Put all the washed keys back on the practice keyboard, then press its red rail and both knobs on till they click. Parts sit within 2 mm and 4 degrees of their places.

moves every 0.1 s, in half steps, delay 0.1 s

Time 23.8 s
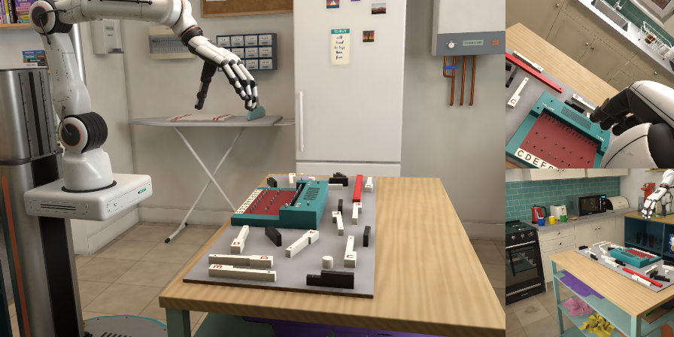C513 R481534594500600500595500469136t521485675i530648677m506649678r482650673l460647646e351468631

hold
R499500498
Ri501500500m501500500r500485502l500497502
Ri503500500m502500500r501441491l502469509
Rm503500500r502416458l509424494
Ri503501500r503429424l511413454
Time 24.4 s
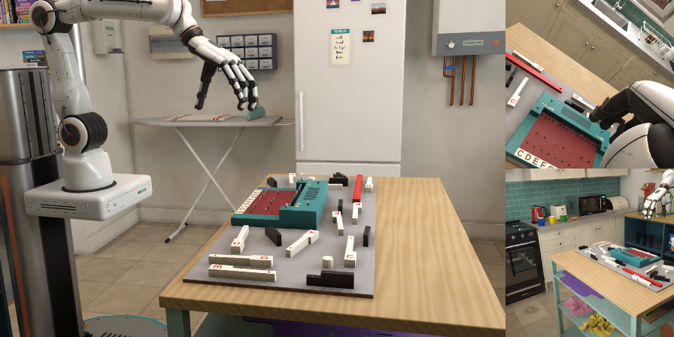C513 R481534594500600500595500469136t521485675i532648677m508649678r483590662l464610655e351468631

Rr501467433l506445432
Rr501494465l502484452
Rr501500492l499502479
Ri500499500r501500498l501501494
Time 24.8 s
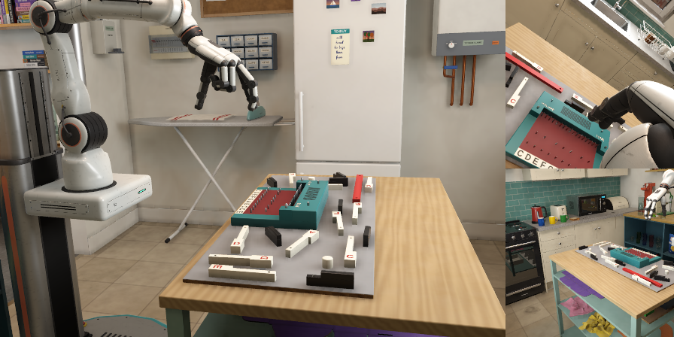C513 R481534594500600500595500469136t521484675i534648677m509649678r485557596l469554590e351468631

R498496501t500506502i500494501m500494500l501501495
R498494501t500511502i500489501m500488500
R499494498t500511501i500493499m500488500
Rt500511500i500496498m500488500
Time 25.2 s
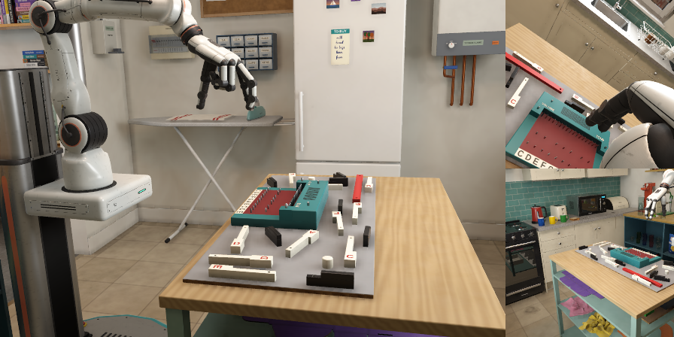C513 R481533594500600500595500469121t522494677i534635679m509638678r486557594l470555585e351468631

Rt500509499i500494498m500488500
Rt500511500i500489500m500488500
Rt500512500i500488500m500488500
Rt500512500i500487500m500488500
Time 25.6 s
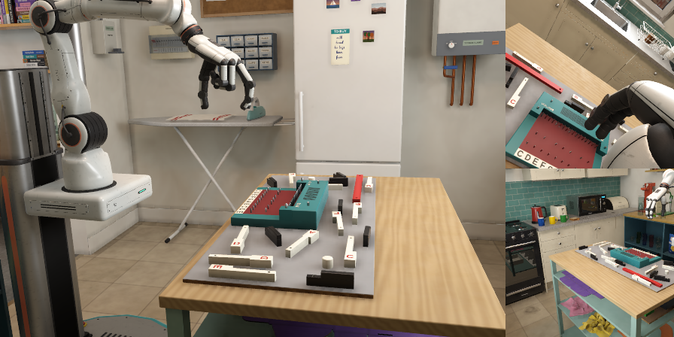C513 R481533594500600500595500469096t522507677i533625678m509624678r486557594l470555585e351468631

Rt500511500i500488500m500488500
Rt500510500i500488500m500488500 B502499501
Rt500510500i500488500m500488500 B511495503
Rt500509500i500488500m500488500 B523489505
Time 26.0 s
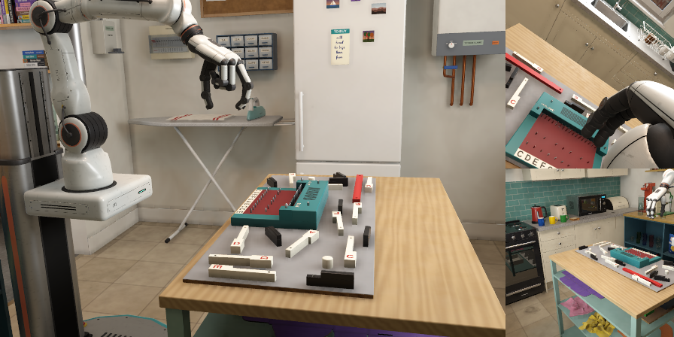C513 R482533594500600500595500469067t522521677i533609678m509608678r486557594l470555585e352468629

Rt500509500i500488500m500488500 B535483508
Rt500510500i500488500m500488500 B544479510
Rt500510500i500488500m500489500 B550476512
Rt500511500i500495500m500495500 B554474513
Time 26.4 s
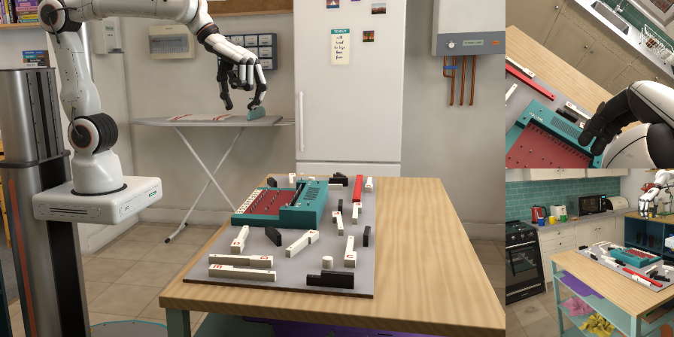C513 R499533583500600500596500472040t522532677i534594678m509593678r486557594l470555585e367468615

Rt500511500i500495500m500496500 B553475513
Rt500503499i500497499m500497499r500501499 B550476512
Rt501513496i499490498m500491497r500501497l500501497 B544479511
Rt500503500i500499500m501500500r500501500l501500500 B534484508
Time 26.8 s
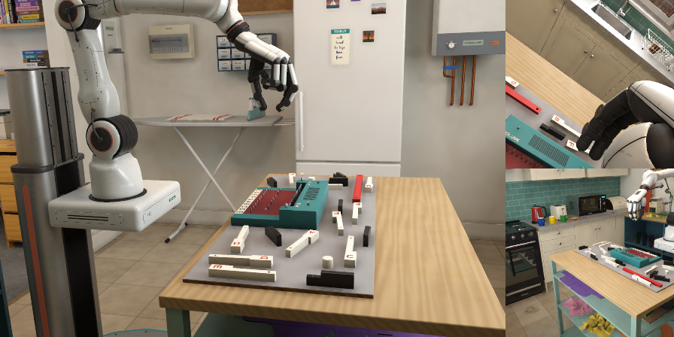C513 R518534571500600500597500476024t522542676i533587677m509587677r486557593l470556584e385468599

Rt500510498i499497499m500497499r500500499l501500499 B522489505
Rt499494502i501504501m500504502r500500502l500500501 B509495502
Rt499497501
Rr500500501l500500501
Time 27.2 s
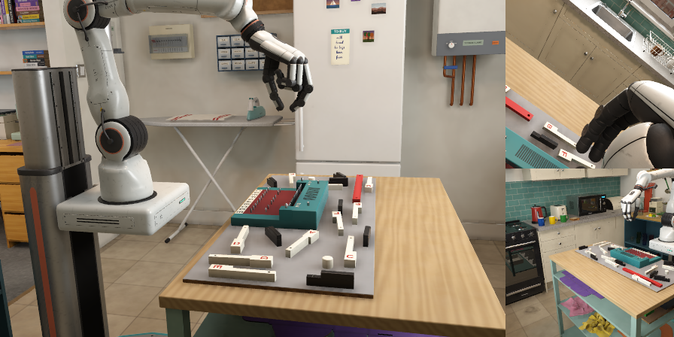C513 R523533569500600500597500477022t521544676i534588678m509588678r486557594l469556584e390468595

hold
hold
hold
hold
R499502498
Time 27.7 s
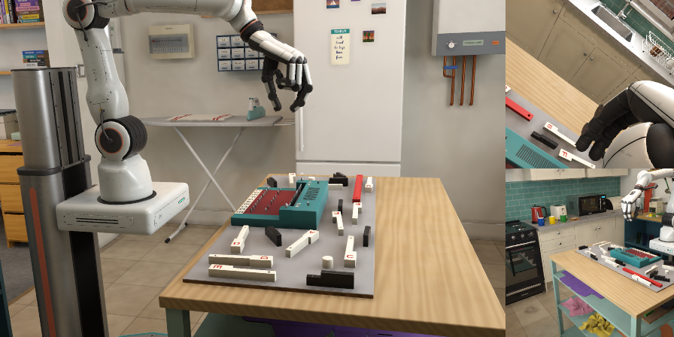C513 R523533569500600500597500477024t521544676i534589678m509589678r486557594l470556585e390468595

R499514498e500514500
R500530500e500532500
R498542501e500542500
R497548499e500542500
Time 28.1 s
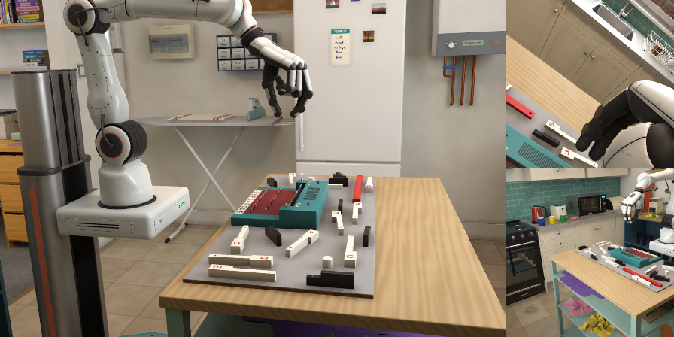C513 R523539569500600500597500477024t521544676i534589678m509589678r486557594l470556585e390473595

R499548498e500542500
R500542500e500542500
R500538500e500542500
R497540499e500542500
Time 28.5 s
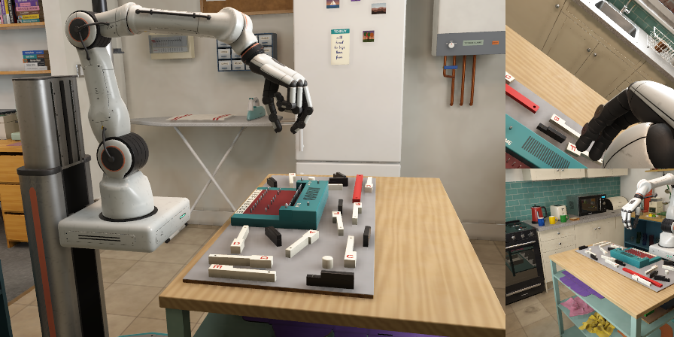C513 R523550569500600500597500477024t521544676i534589678m509589678r486557594l470556585e390483595

R497536499e500542500
R499522498e500536500
hold
R500500500
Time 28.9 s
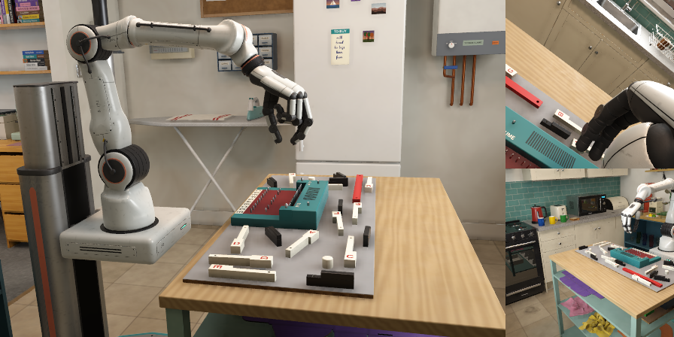C513 R523555569500600500597500476024t521544676i534589678m509589678r486557594l470556585e390490595

hold
hold
hold
R505492509500490500500
R512484521500480500500
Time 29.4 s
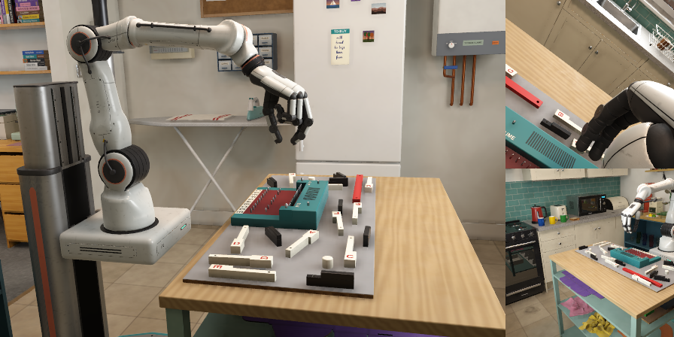C513 R523555569500600500597500477024t521544676i534589678m509589678r486557594l470556585e390490595

R523484542500462500500
R533492559500446500500m500499500
R540496567502438499500t500505499i499498500m500497499r500500499l501500499
R541498569503436501500t500502500i500499500m500499500r500499500l501500500
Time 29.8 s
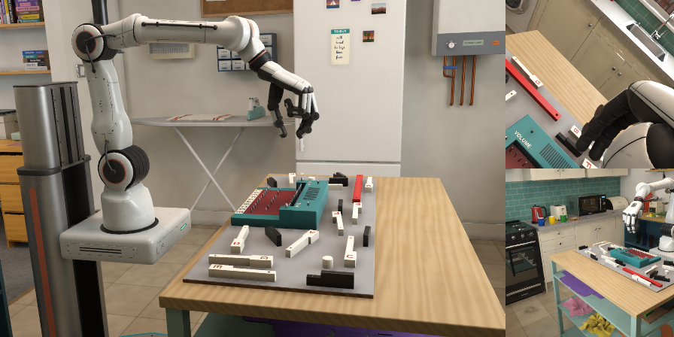C513 R529552580500600498599500510023t521544676i534589678m509588678r486557594l470556585e399488593

R542500571504436500500t501505499i500498499m500498499r500500499l500500499
R540502572504436500500t501509498i499496499m500496499r500500496l500500496
R540500572504434500500t500499500i500500501m500501500r500501500l500500501
R540500572504434500500i500501501m500502501r500500501
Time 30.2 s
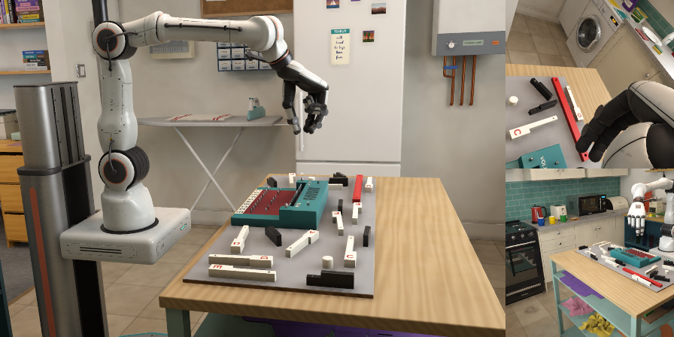C513 R538552595499600498582501557012t522551675i533585677m509585677r486557591l470556582e416489589

R542506571504436500500t499494502l500500502
R539514570504438500500
R537534566503440501500
R534554561503444501500l501500500
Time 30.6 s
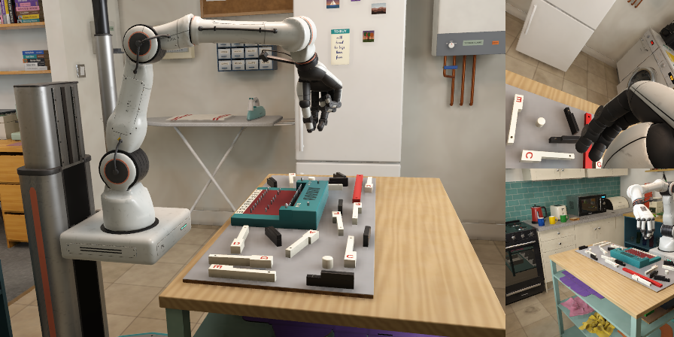C513 R548554611500600499545501589020t521546677i533587678m509588678r486557593l469556584e438494588

R526570547503456501500
R515574531503472501500
R508572518503484501500
R504570511502490499500
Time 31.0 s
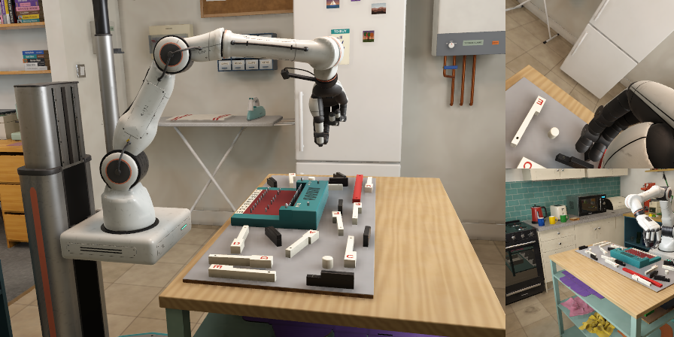C513 R553569620499600499517501599020t521546677i533587678m509588678r486557593l470556584e451500590

R502566508502492499500
R500564504
R498560501502498499500
R497554499
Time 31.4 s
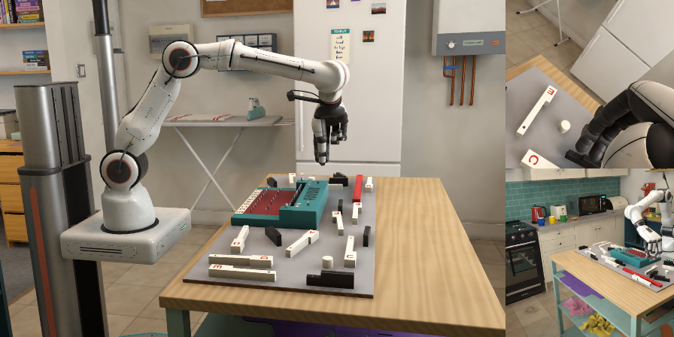C513 R554584622499600500512500599020t521546677i533587678m509588678r486557593l470556584e455503590

R496548497
R498538497
R497520499
R497504499
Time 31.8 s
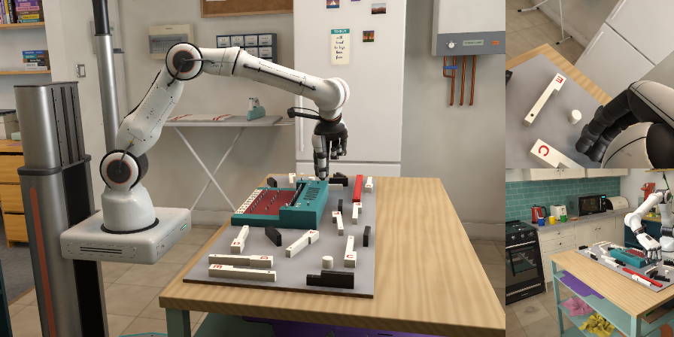C513 R554594622499600500512500599020t521546677i533587678m509588678r486557593l470556584e457504590

hold
hold
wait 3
R496496497
hold
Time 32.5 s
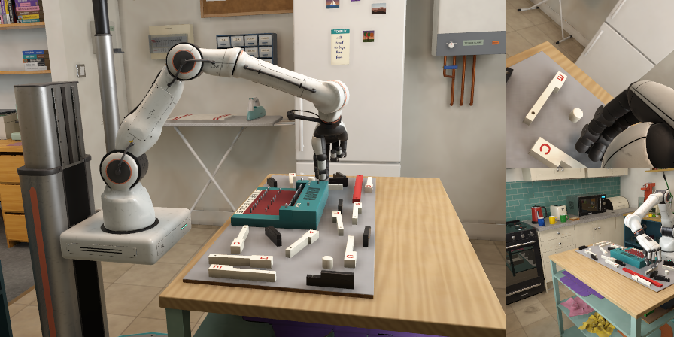C513 R554594622500600500512500599020t521546677i533587678m509588678r486557593l470556584e456503590

hold
hold
R498514501
R498528501
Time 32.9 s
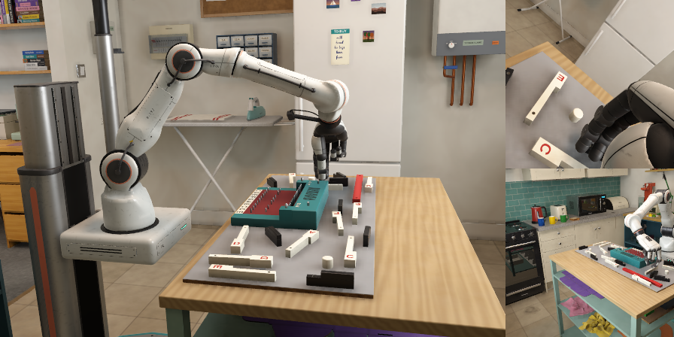C513 R554595622500600500512500599020t521546677i533587678m509588678r486557593l470556584e457504590

R498532501502498499500
R497524499t500504500i500497500m500497500
R497512499499500498500t500506500i500495500m500495500
R497504504t500506500i500495500m500494500
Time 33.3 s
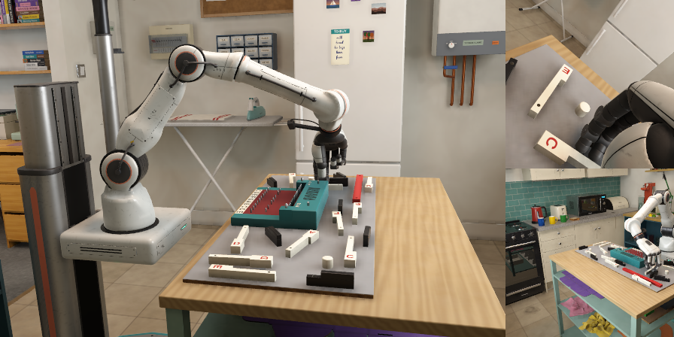C513 R554601622500600500511500599015t521549677i534585678m509585678r486557593l470556584e458505590

Rt500506500i500494500m500494500
R499500503t500501500i500494500m500495500
R498500501t500503499i500499499m500499499
Rt501507497i499499498m500498498r500500499l500500499
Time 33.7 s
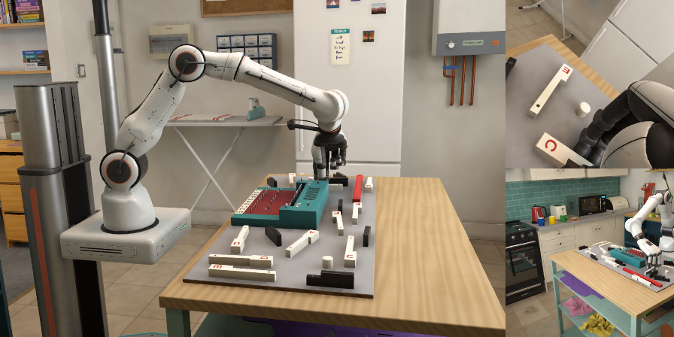C513 R554601623500600500511500599009t521549678i534580679m509580679r486557593l470556584e458505590

Rt501512496i499498498m500498498r500500496l500500496
R497496499t501512496i499495498m500496498l501500496
R497480499r500500496l501501496
R496458497r500500496l501501496
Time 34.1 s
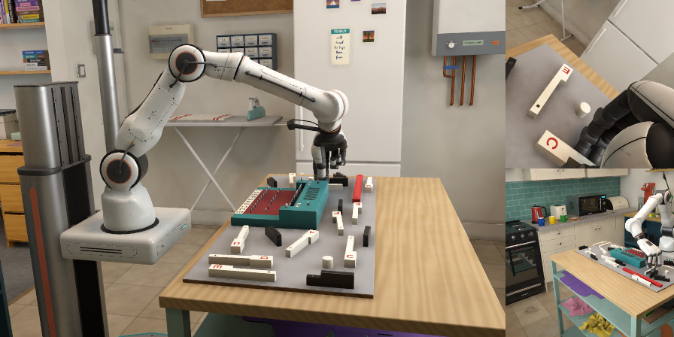C513 R554600623500600500511500599008t521552676i534582678m509581678r486557589l470556580e458504590

R485432490500502500500r500500496
R470416480500504500500r500501496l500501497
R448426465500506500500r500501496l500501497
R426448450501508502500
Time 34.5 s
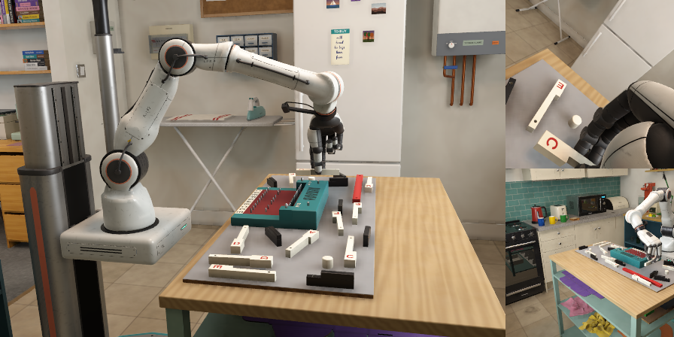C513 R548585619501600500514500599008t521552676i534582678m509581678r486558584l470557576e448498589

R411472440501510502500r499501496l500501497
R405490436499510503500
R413508443499508503500
R430518452499506503500r500502499l500501499
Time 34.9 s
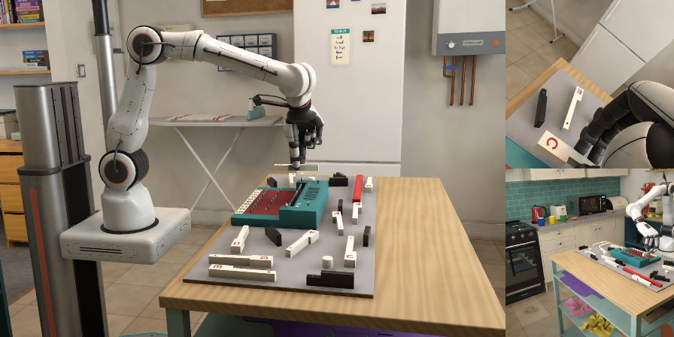C513 R529582607502600501522499598008t521552676i534582678m509581678r486558581l469559573e429491587

R452526467497504504500
R475528484497502504500
R490520494r499502499
R494508497499500503500
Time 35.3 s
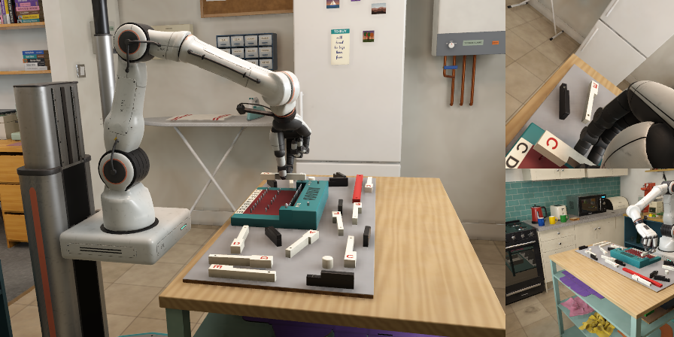C513 R522588602501600500524500597008t521552676i534582678m509581678r486560580l469559573e424490587

hold
hold
R502502499501498502500
R503508501503496501500
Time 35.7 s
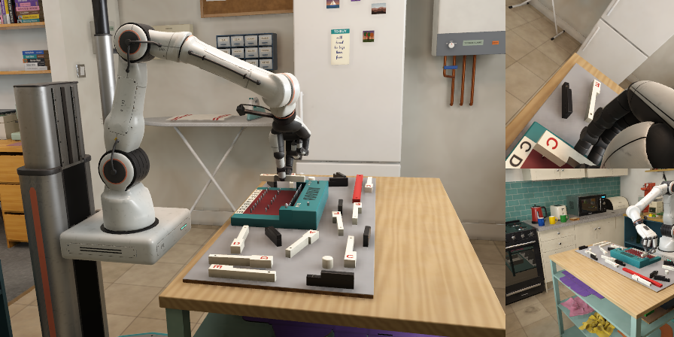C513 R522588602500600500523500597008t521552676i534582678m509581678r485561580l469560573e425490587

R500514500
R497516499
R497516499
R499518498
